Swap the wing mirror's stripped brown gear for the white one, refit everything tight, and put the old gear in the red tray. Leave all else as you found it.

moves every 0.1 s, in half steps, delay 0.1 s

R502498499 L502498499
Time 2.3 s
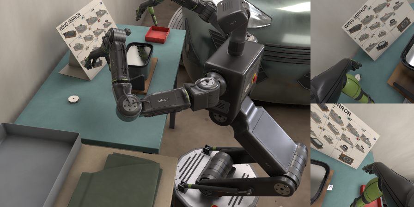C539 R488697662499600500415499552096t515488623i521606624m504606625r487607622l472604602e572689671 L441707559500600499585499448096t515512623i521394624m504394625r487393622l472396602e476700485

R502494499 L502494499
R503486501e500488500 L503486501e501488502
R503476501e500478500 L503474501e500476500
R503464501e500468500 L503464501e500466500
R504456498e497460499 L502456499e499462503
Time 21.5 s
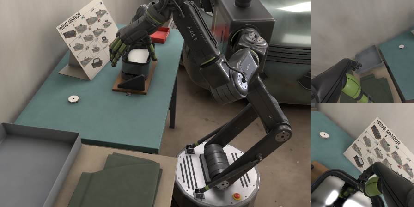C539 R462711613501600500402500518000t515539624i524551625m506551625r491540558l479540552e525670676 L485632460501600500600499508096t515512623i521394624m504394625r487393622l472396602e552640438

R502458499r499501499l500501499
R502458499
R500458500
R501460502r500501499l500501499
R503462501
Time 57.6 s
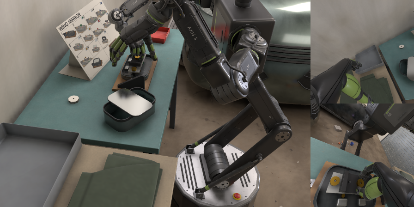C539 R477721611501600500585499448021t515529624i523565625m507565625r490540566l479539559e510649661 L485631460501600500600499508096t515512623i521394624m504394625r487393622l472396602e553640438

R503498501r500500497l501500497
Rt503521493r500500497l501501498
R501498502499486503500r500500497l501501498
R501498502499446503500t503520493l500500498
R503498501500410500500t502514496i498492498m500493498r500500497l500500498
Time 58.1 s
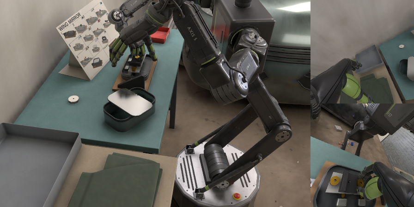C539 R477721611500600499587500451017t515531624i524563625m506562625r490540561l479540555e510649661 L485632460501600500600499508096t515512623i521394624m504394625r487393622l472396602e553640438

R503498501500394500500l500500498
R501498502500390500500r500501497l500501498
R501498502500390500500t501516495i499490497m500492497l500501498e483480453
R502498504500392500500r500501498
R502498504500394500500r500501499l500501499
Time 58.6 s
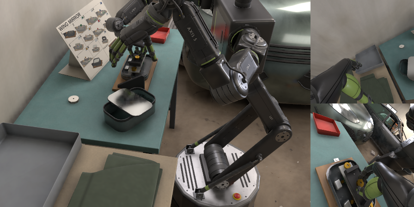C539 R477721610500600499591500542018t516530624i524564625m506562625r490541558l478541552e503647647 L485632459501600500600499508096t515512623i521394624m504394625r487393622l472396602e552640438

R502498504498392501500t502518494i498490497m499491496
R502498504498392501500t502521493i498489497m499490496r500501499
R502498504500392500500r500501499
R501498502500392500500e512470521
R501498502498392501500t502522492r499501499
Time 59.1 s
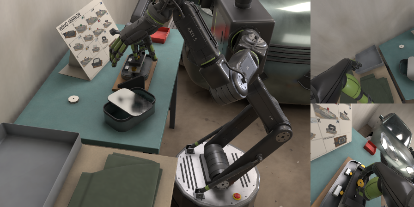C539 R477720610500600500512500599017t516530624i524562625m506561625r490542556l478542551e504641647 L485632460501600500600499508096t515512623i521394624m504394625r487393622l472396602e552640438

R501498502498392501500
R502500504498392501500
R503500501498392501500e546512585
R501500502498394501500e560530600
R501500502497392499500e573534601
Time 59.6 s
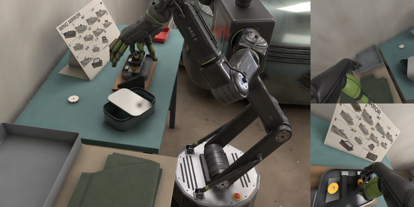C539 R477720611500600500422500563017t516530624i524563626m506561625r489543556l478542551e512637661 L485632460501600500600499508096t515512623i521394624m504394625r487393622l472396602e552640438

R501500502498392501500t501514496i499492498m500494498
R503500501498394501500t500503499i500498499m500499499
R503500501498406501500t500499500i500502500m500502500
R501500502498444501500t500497500i500504500m500504500
R501498502t500494500i500506500m500507500r500500501l500500501
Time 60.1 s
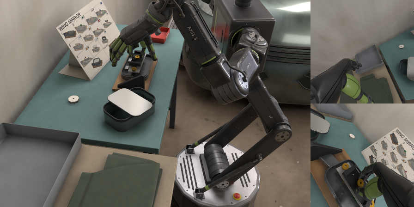C539 R477720611500600500404500471019t516529624i524564626m506563625r489543556l478542551e531641682 L485632460501600500600499508096t515512623i521394624m504394625r487393622l472396602e553639438

Rt499494500i499505500m500507500r500499504l501498503
Rt499497500i499503500m501504500r501497505l500499503
R503500501500510500500r500498506l501498505e497510499
R503500501500550500500i500499500r500499503l500499503e479526487
R503498501502592499500r500500502l500500502
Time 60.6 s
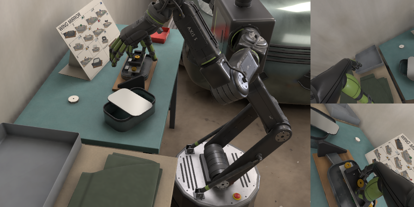C539 R477720611500600500406500466031t515524624i523570626m506570625r490540561l478540555e532642683 L485632460501600500600499508096t515512623i521394624m504394625r487393622l472396602e552640438

R500496500502610499500r500500502l500500502
R499496498503612501500
R501498497503612501500r500500502e423504414
R502498499503612501500r500500502l501500501e433502412
R503498501502614499500l501500501
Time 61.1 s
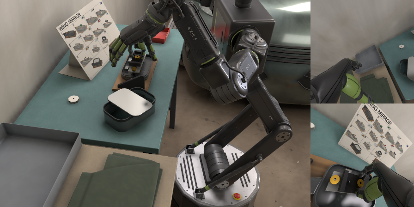C539 R477720611500600499424501565031t515524624i524569626m507570625r490540565l478539558e512646663 L485632460501600500600499508096t515512623i521394624m504394625r487393622l472396602e552640438

R503500501502612499500e456494421
R503498501504612498500l500500501e464472424
R501494502504612498500e474478435
R501496502502612499500e482486449
R501498502500612500500
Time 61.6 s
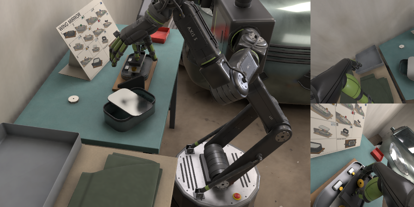C539 R477720611500600500507500600031t515524624i524569626m507570625r490540566l479539559e504643648 L485632459501600500600499508096t515512623i521394624m504394625r487393622l472396602e552640438

R499496503500612500500
R502498504502612499500
R502500504502610499500e505518515
R501500502500610500500
R501498502501610502500
